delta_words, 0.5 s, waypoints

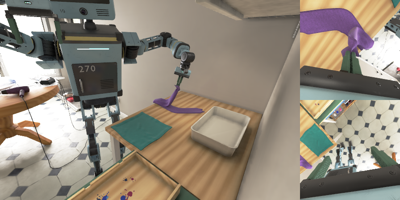R -389 18 535, 0 100 0, -92 0 -39, 110. L 225 319 1009, -19 98 11, -94 -21 28, 3. Base. Camera 510, 1 41 91, 100 -2 0

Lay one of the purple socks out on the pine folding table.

R right 0 L right 131 down 121 near 47 tipnear 6 cw 9 tipright 10 close 3 B500500500
